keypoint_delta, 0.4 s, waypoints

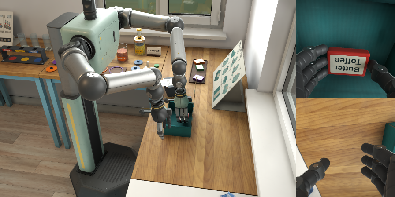R 43 958 1025, 16 99 -2, 19 -1 98, 54, tips 0 -36 145, 23 34 147, 0 35 147, -23 35 147. L 164 1057 1248, 13 99 -2, 17 0 98, 66, tips 0 46 145, 23 -38 147, 0 -38 146, -23 -38 146. Base. Camera 1913, -2 60 80, 100 3 0

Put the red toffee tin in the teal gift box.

R500500501500499504499499496t500500500i500500500m500500500r500500501 L501525499499501485504500514t500492499i500504500m500504499r500505499 B500500500
